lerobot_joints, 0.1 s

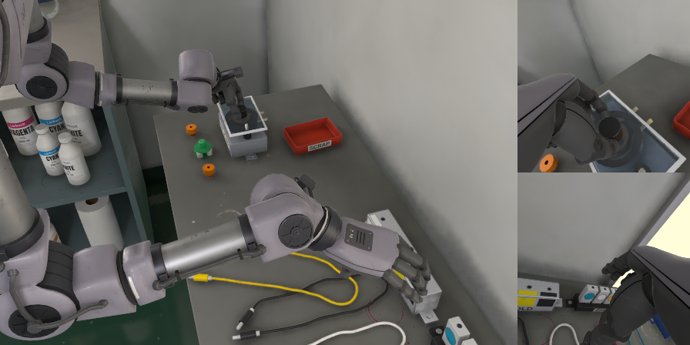R joints -7 3 105 159 50 -141, 494 -219 184, 30 -2 -95, 84 -47 27, 96, tips 15 -12 123, 26 105 124, 5 106 125, -16 106 122, -40 102 103. L joints -10 10 83 -29 -52 99, 406 424 94, 30 -9 -95, -26 -97 0, 16, tips 15 -25 125, 22 -68 126, 5 -43 74, -11 -40 66, -27 -38 59. Torso joints 761. Base. Camera 207 -662 838, 16 73 -66, 97 -26 -5
{"right_j1.pos": -6.9, "right_j2.pos": 2.6, "right_j3.pos": 105.2, "right_j4.pos": 158.6, "right_j5.pos": 49.9, "right_j6.pos": -141.2, "right_grip.pos": 100, "right_thumb_x.pos": 15.0, "right_thumb_y.pos": -12.1, "right_thumb_z.pos": 123.1, "right_index_x.pos": 25.9, "right_index_y.pos": 105.4, "right_index_z.pos": 124.4, "right_middle_x.pos": 5.0, "right_middle_y.pos": 106.3, "right_middle_z.pos": 125.3, "right_ring_x.pos": -16.1, "right_ring_y.pos": 106.2, "right_ring_z.pos": 121.7, "right_little_x.pos": -39.7, "right_little_y.pos": 102.0, "right_little_z.pos": 103.2, "left_j1.pos": -10.3, "left_j2.pos": 10.1, "left_j3.pos": 82.8, "left_j4.pos": -29.5, "left_j5.pos": -51.8, "left_j6.pos": 99.4, "left_grip.pos": 16, "left_thumb_x.pos": 14.7, "left_thumb_y.pos": -24.9, "left_thumb_z.pos": 124.6, "left_index_x.pos": 22.4, "left_index_y.pos": -68.4, "left_index_z.pos": 125.8, "left_middle_x.pos": 5.0, "left_middle_y.pos": -43.2, "left_middle_z.pos": 73.7, "left_ring_x.pos": -11.3, "left_ring_y.pos": -40.2, "left_ring_z.pos": 65.9, "left_little_x.pos": -27.0, "left_little_y.pos": -37.5, "left_little_z.pos": 59.3, "t1.pos": 761.2, "forward.pos": 0.0, "left.pos": 0.0, "turn_left.pos": 0.0}

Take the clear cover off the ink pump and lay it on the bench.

{"right_j1.pos": -6.9, "right_j2.pos": 2.6, "right_j3.pos": 105.2, "right_j4.pos": 158.6, "right_j5.pos": 49.9, "right_j6.pos": -141.2, "right_grip.pos": 100, "right_thumb_x.pos": 15.0, "right_thumb_y.pos": -12.0, "right_thumb_z.pos": 123.1, "right_index_x.pos": 25.9, "right_index_y.pos": 105.4, "right_index_z.pos": 124.4, "right_middle_x.pos": 5.0, "right_middle_y.pos": 106.3, "right_middle_z.pos": 125.3, "right_ring_x.pos": -16.1, "right_ring_y.pos": 106.2, "right_ring_z.pos": 121.8, "right_little_x.pos": -39.7, "right_little_y.pos": 102.0, "right_little_z.pos": 103.2, "left_j1.pos": -10.3, "left_j2.pos": 10.1, "left_j3.pos": 82.8, "left_j4.pos": -29.5, "left_j5.pos": -51.8, "left_j6.pos": 99.4, "left_grip.pos": 0, "left_thumb_x.pos": 16.2, "left_thumb_y.pos": -35.9, "left_thumb_z.pos": 121.6, "left_index_x.pos": 21.4, "left_index_y.pos": -57.4, "left_index_z.pos": 122.3, "left_middle_x.pos": 5.0, "left_middle_y.pos": -43.2, "left_middle_z.pos": 71.7, "left_ring_x.pos": -11.3, "left_ring_y.pos": -40.2, "left_ring_z.pos": 63.9, "left_little_x.pos": -27.0, "left_little_y.pos": -37.5, "left_little_z.pos": 57.3, "t1.pos": 761.2, "forward.pos": 0.0, "left.pos": 0.0, "turn_left.pos": 0.0}
